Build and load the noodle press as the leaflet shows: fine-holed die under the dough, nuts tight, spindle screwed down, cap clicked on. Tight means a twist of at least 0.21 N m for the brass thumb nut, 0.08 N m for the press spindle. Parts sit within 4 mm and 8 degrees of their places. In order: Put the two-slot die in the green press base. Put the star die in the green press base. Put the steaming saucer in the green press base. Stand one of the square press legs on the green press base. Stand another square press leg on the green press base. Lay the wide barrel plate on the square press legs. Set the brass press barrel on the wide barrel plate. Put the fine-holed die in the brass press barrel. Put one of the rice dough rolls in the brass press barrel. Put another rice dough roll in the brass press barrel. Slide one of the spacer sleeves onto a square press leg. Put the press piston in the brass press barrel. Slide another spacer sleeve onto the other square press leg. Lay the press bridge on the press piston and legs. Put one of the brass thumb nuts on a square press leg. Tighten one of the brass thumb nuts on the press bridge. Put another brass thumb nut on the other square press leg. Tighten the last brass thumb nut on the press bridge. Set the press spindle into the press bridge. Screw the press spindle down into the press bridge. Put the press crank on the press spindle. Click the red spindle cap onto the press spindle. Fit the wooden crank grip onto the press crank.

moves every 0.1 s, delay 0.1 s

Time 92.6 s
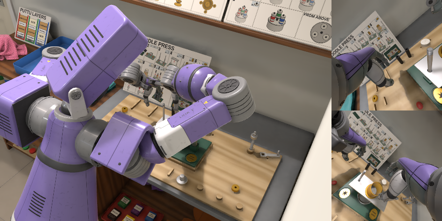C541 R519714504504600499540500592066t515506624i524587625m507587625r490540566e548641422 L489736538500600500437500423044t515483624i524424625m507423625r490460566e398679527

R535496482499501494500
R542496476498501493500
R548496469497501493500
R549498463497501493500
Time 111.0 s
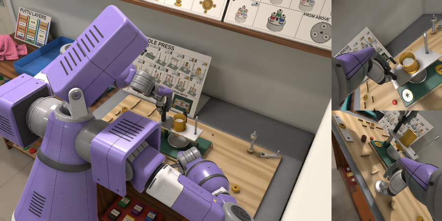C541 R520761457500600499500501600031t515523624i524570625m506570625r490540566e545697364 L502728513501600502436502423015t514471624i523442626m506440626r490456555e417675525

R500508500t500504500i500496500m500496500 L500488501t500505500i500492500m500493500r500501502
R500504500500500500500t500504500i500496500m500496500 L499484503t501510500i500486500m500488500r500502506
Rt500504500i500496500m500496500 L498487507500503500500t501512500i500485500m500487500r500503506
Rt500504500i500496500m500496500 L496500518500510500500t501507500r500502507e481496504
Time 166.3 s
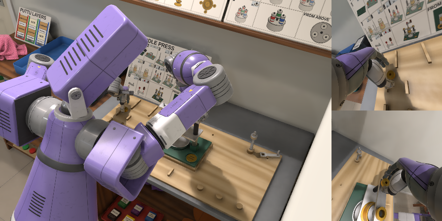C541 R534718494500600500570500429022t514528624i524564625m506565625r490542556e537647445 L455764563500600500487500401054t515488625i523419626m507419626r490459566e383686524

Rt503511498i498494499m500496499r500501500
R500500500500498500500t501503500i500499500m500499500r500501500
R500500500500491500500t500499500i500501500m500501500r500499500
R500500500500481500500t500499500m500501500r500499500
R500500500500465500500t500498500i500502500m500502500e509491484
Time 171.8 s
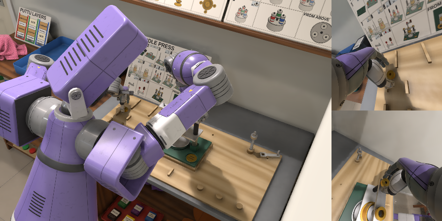C541 R534718493500600499574500432024t515527625i524566626m507565625r490543556e537646445 L455764563500600500487500401054t515488625i523419626m507419626r490459566e382686524

R500500500500451501500t500498500i500502500m500502500
R500499500501444501500t500497500i500503500m500503500
R500500500501442500500
R500500500501441500500m500501500r500499502e522500454
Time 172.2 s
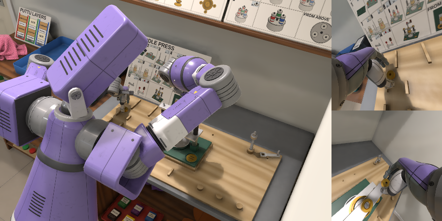C541 R534718494499600499599501489029t515524625i523568626m507569625r490543556e542642435 L455764563500600500487500401054t515488625i523419626m507419626r490459566e382686524

R500500500500442500500r500498506
R499500499500443501500t500501500r500497507
R499500499500443501500r500498506e522528446
R501500499501447501500r500500504
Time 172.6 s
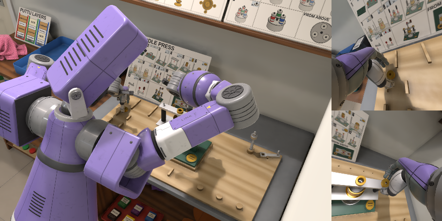C541 R534718494500600499575501566032t515523625i523570626m507570625r490541561e551644416 L455764563500600500487500401054t515488625i523419626m507419626r490459566e382686524

R502500500501451501500r500500503
R501500500501454501500
R501500500501459501500
R501499501501461501500
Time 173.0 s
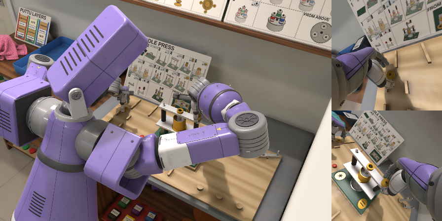C541 R533718493501600499512501599031t515524625i523570626m507570625r490540566e556653401 L455764563500600500487500401054t515488625i523419626m507419626r490459566e382686524

R501499501500464501500e502515503
R501500501500468501500
R501500500500476501500
hold
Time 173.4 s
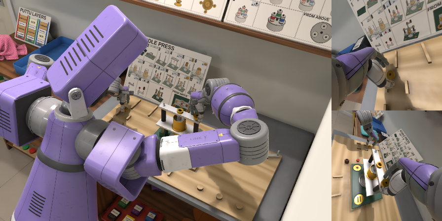C541 R534718493500600499460501592031t515524625i523570626m507570625r490540566e557658400 L455764563500600500487500401054t515488625i523419626m507419626r490459566e382686524

R500500500500497500500
hold
hold
Rt500506500i500494500m500495500
R500500500500501500500
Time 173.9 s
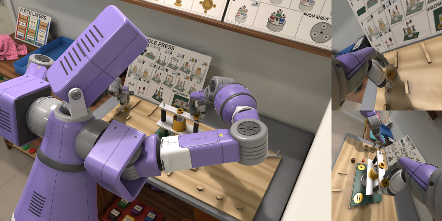C541 R534718493500600499451501587031t515524625i523570626m507570625r490540566e557659401 L455764563500600500487500401054t515488625i523419626m507419626r490459566e382686524

Rt500506500i500494500m500495500
R500500500500501500500t500503499i500498499m500499499
R500500500500508500500t501509498i500496499m500497499r500500499
R500500500500517500500t501515496i499494498m499495498r500500497
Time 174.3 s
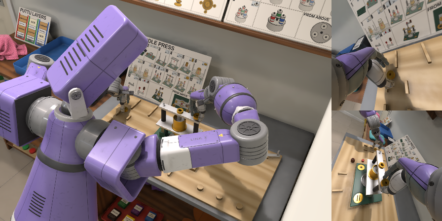C541 R534718493500600499452501588024t515526625i524565626m507566626r490540566e557659401 L455764563500600500487500401054t515488625i523419626m507419626r490459566e382686524

R500500500500528500500t502518495i499492498m499493498
R499501500500535500500r500500497
R499500500500539500500i498491497m500492497r500500497e500498500 Le500500500
R499500500500543500500
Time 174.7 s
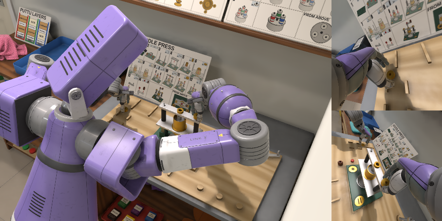C541 R534718493500600499486501599022t514529624i524565626m506566625r490540563e556657399 L455764563500600500487500401054t515488625i523419626m507419626r490459566e382686524

R500500501500546500500r500500497
R500500501500551499500
R501500501500554499500t504517495r500501497
R501500501500557499500e488489551
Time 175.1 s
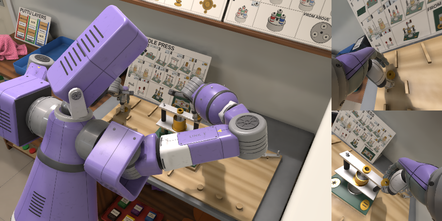C541 R534718493499600499549501587022t514528624i524565625m506565625r490540559e556656405 L455764563500600500487500401054t515488625i523419626m507419626r490459566e382686524

R501500501499558500500
R500500500499558500500r500501499e479493555
R500500500499558499500
R500500500498558499500e475491545
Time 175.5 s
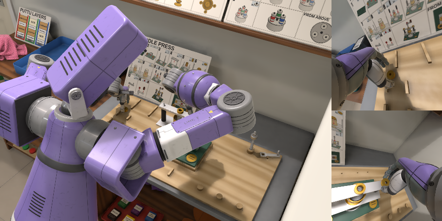C541 R534718494499600500597501523022t515528625i524565625m506565625r490541557e550652426 L455764563500600500487500401054t515488625i523419626m507419626r490459566e382686524

R500501499498559500500r500501499e472485540
R500500499499552500500e474484531
R500500500499540500500e480488521
R500500500499525500500
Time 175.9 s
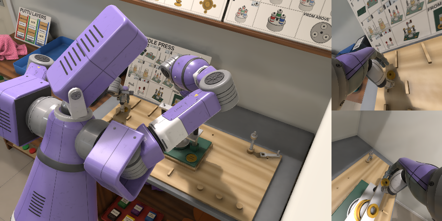C541 R534718494500600500585501447022t515528624i524565625m506565625r490543556e540648442 L455764563500600500487500401054t515488625i523419626m507419626r490459566e382686524

hold
hold
hold
Rt503516496m500493498
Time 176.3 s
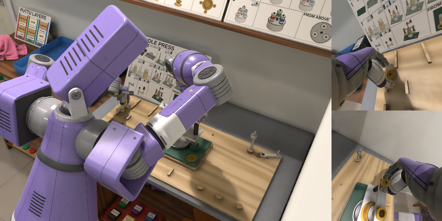C541 R534718494500600500571500429022t515528624i524565625m506565625r490543556e537647445 L455764563500600500487500401054t515488625i523419626m507419626r490459566e382686524

Rt501508498i500496499m500497499
R500500500500498500500t500499500i500501500m500500499
R500500500500491500500m500501500
R500500500500482500500t500499500i500502500m500502500e502492494
R500500500500466500500t500498500i500502500m500502500
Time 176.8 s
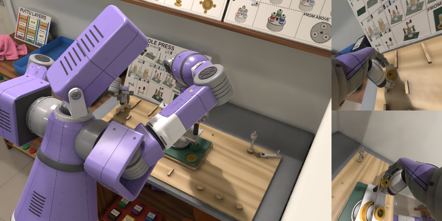C541 R534718494500600500577500436025t515526625i524566625m506566625r490543556e538646445 L455764563500600500487500401054t515488625i523419626m507419626r490459566e382686524

R500500500500451500500t500497500i500503500m500503500
R500500499500444500500e519491465
R500499499501442500500m500501500r500499502
R500500500500441501500r500499505e522498453
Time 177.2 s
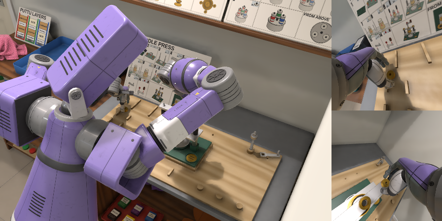C541 R534718494500600499600500500031t515523625i524569625m506569625r490543556e542643436 L455764563500600500487500401054t515488625i523419626m507419626r490459566e382686524

R499500500500442501500r500499505e524510449
R499500500500442501500t500501500r500499506
R500499500501444501500r500499505
R501500499501448501500r500499504
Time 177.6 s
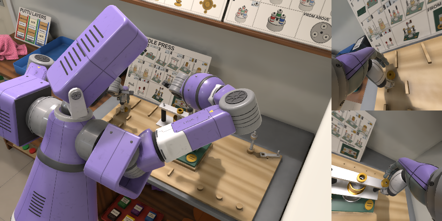C541 R533718494500600498567501574031t515523625i524569625m506569625r490541563e552645415 L455764563500600500487500401054t515488625i523419626m507419626r490459566e382686524

R501500499501452501500
R501500500501455501500r500500501
R501500501501459501500r500500501
R502500501501461501500e504515495
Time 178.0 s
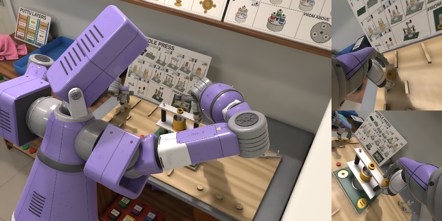C541 R533718493501600499504501600030t515524625i524570625m506569625r490540565e555652401 L455764563500600500487500401054t515488625i523419626m507419626r490459566e382686524

R501500501500464501500e504521500
R501500500500468501500 Le501497501
R500499500500476501500
hold
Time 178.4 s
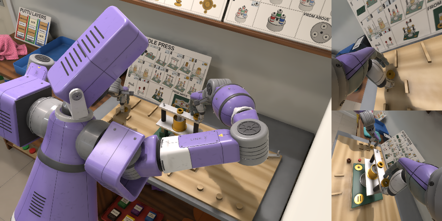C541 R534718493500600499457501590030t515524625i524570625m506569625r490540566e557658400 L455764563500600500487500401054t515488625i523419626m507419626r490459566e382687524

R500502500500497500500
hold
hold
Rt500506500i500495500m500496501
hold
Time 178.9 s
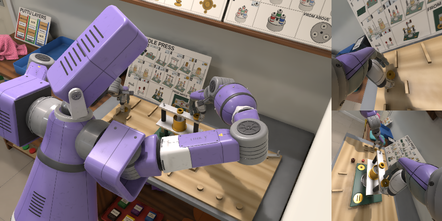C541 R534718493500600500451500587030t515524625i524569625m506569625r490540566e557659401 L455764563500600500487500401054t515488625i523419626m507419626r490459566e383686524

Rt500501500i500495500m500495500
R500500500500501500500t500503499i500499500m500499499
R500500500500508500500t501509497i499497499m500497498r500500499
R501500500500518500500t501516496i499495498m500495498r500500497
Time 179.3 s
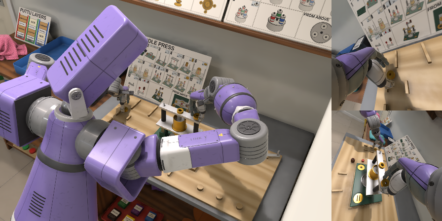C541 R534718493500600500453500588025t515526625i524566626m506566625r490540566e557659401 L455764563500600500487500401054t515488625i523419626m507419626r490459566e383686524

R500500500500529500500t502518495i499492498m500492497
R500500500500536500500r500500497
R499500500500539500500m500491497r500500497e500502501 Le501500500
R500500501499543500500
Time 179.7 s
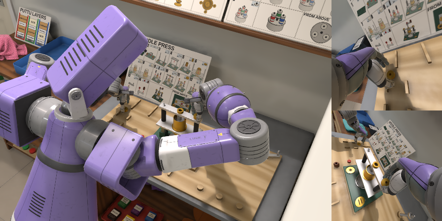C541 R534718493500600499493501600022t515528624i524565625m506566625r490540563e556656399 L455764563500600500487500401054t515488625i523419626m507419626r490459566e383686524

R501500501500548500500r500500497
R500500501500551499500
R500500501500555499500r500501497
R501500501500557499500
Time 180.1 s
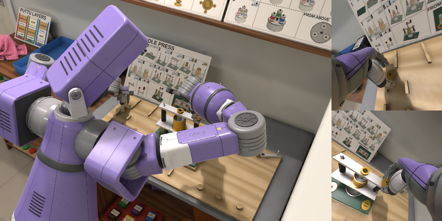C541 R534718493499600499559501581022t514528624i524565625m507566625r490540559e556656406 L455764563500600500487500401054t515488625i523419626m507419626r490459566e383686524

R501500501500558500500e484491553
R501500500499559500500r500501498
R500500500499558499500e478495549
R500501500498559499500e473489547
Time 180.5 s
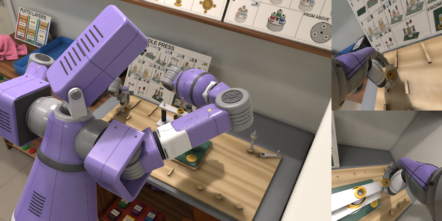C541 R534718494499600501599501511022t514528624i524565625m507566625r490542557e550653426 L455764563500600500487500401054t515488625i523419626m507419626r490459566e383686524

R500501499498558500500e471482540
R500500499499551500500e474484531
R500500499499539500500e481490521
R500500500499524500500t504517495m499492497r499501500
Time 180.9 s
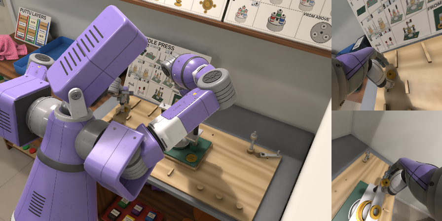C541 R534718494500600500580500440022t514528624i524565625m507566625r490542556e540648442 L455764563500600500487500401054t515488625i523419626m507419626r490459566e383686524

hold
R500500500500502500500
hold
Rt503515496m500493498
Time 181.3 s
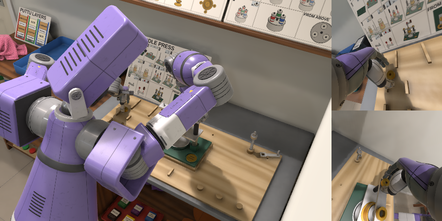C541 R534718494500600500571500429022t515528624i524565625m506566625r489543556e538647445 L455764563500600500487500401054t515488625i523419626m507419626r490459566e383686524

Rt501507499i499497499m500497499
R500500500500499501500t500499500i500501500m500501500
R500500500500493501500
R500500500500485500500t500499500i500502500m500502500
R500500500500470500500t500499500i500502500m500502500
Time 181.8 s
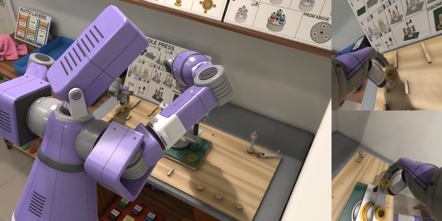C541 R534718494499600499575500434026t515526625i524566626m506567625r489543556e538647445 L455764563500600500487500401054t515488625i523419626m507419626r490459566e383686524

R500500500500455500500t500498500i500503500m500503500e512489477
R500500500501446500500t500498500m500501500
R500500500501444500500e519492462
R500501499500443501500i500501500r500499502
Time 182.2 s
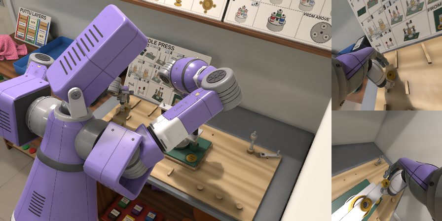C541 R534718494500600500600500494031t515524625i524569626m506570625r489543556e542644436 L455764563500600500487500401054t515488625i523419626m507419626r490459566e383685524

R499500500500442501500i500501500e522503450
R499500500500442501500r500498504e524514445
R500500499501443500500r501499505
R501499499501445500500r501499505
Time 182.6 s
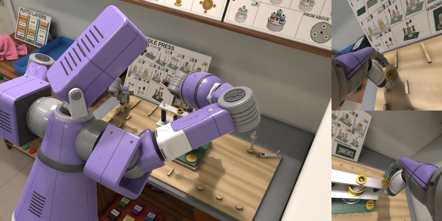C541 R534718494500600499572501570031t515523625i524570626m506569625r489541559e551645417 L455764563500600500487500401054t515488625i523419626m507419626r490459566e383686524

R501500499501450501500r500499505
R501500500500454501500
R501501500500459501500r500500502
R501500501500461501500r500500501
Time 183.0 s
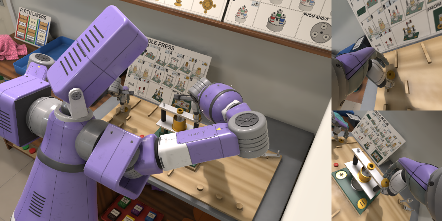C541 R534718493501600499508501600031t515523625i524570626m506569625r490540565e555652401 L455764563500600500487500401054t515488625i523419626m507419626r490459566e383686524

R501500501500463502500e504521499 Le501500500
R501499501501466501500r500500501
R501501500501473501500
R500500500500485501500
